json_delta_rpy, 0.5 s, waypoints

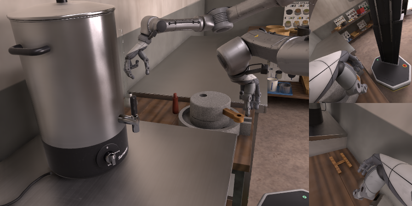R 743 -388 956, -16 22 -96, 99 9 -14, 53, tips 12 13 134, 25 82 136, 7 82 135, -11 44 71. L 392 37 946, -8 12 -99, 63 77 4, 47, tips 13 -19 133, 26 -82 135, 7 -82 135, -11 -44 71. Base. Camera 787 820 1366, -8 -90 -42, -99 11 -5

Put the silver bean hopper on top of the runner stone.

{"right": {"position": {"x": 53.1, "y": -61.9, "z": -77.5}, "rotation": {"roll": -13.2, "pitch": -9.8, "yaw": 13.2}, "grip": 0.46, "thumb": {"thumb_x": 0.7, "thumb_y": 5.6, "thumb_z": 0.0}, "index": {"index_x": 0.0, "index_y": -0.2, "index_z": -0.6}, "middle": {"middle_x": 0.0, "middle_y": 0.4, "middle_z": -0.1}, "ring": {"ring_x": 0.5, "ring_y": 0.0, "ring_z": 0.2}}, "left": {"position": {"x": -0.1, "y": -0.2, "z": 0.0}, "thumb": {"thumb_x": 0.0, "thumb_y": -0.1, "thumb_z": 0.0}, "index": {"index_x": -0.1, "index_y": 0.2, "index_z": 0.0}, "middle": {"middle_x": 0.0, "middle_y": -0.1, "middle_z": 0.0}, "ring": {"ring_x": 0.0, "ring_y": 0.2, "ring_z": -0.6}}}
